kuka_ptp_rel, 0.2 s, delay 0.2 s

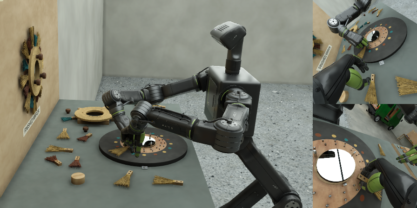R joints 70 2 -63 61 96 -95 -79, 454 69 873, 0 0 -100, -71 70 0, 17, tips 15 30 124, 24 62 125, 6 62 125, -10 43 56, -22 42 51. L joints 87 73 -84 104 116 -67 -48, 429 280 943, 0 0 -100, -27 96 0, 21, tips 15 -29 124, 23 -64 125, 6 -65 125, -10 -40 66, -22 -39 59. Torso joints 365. Base. Camera 463 1633 1580, -7 -95 -31, -100 5 6

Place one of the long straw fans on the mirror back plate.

R: PTP_REL {A1 1.13, A2 0.49, A3 0.96, A4 1.31, A5 0.70, A6 -1.07, A7 2.00}
R: GRIP(20.4)
R: SET_thumb({thumb_x 0.4, thumb_y -1.2, thumb_z -0.1})
R: SET_middle({middle_x 0.0, middle_y 1.3, middle_z 0.1})
R: SET_ring({ring_x 0.1, ring_y -0.6, ring_z 1.1})
L: PTP_REL {A1 -0.22, A2 -1.66, A3 -0.38, A4 -0.61, A5 -2.66, A6 2.72, A7 5.05}
L: GRIP(20.5)
